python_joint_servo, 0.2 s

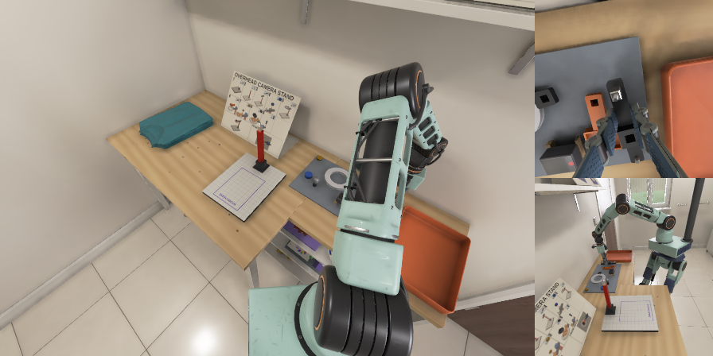R joints 17 60 -39 88 42 53 147, 414 -358 59, -8 6 -99, -61 -79 0, 23. Torso joints 382. Base. Camera -5 130 753, 63 -4 -77, -6 -100 0
arm.servo_j([0.297, 1.052, -0.675, 1.543, 0.737, 0.928, 2.559])
arm.gripper.move(0.023)
torso.move(0.382)
base.move(0.000, 0.000, 0.000)

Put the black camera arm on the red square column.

arm.servo_j([0.235, 1.024, -0.656, 1.516, 0.670, 0.945, 2.470])
arm.gripper.move(0.000)
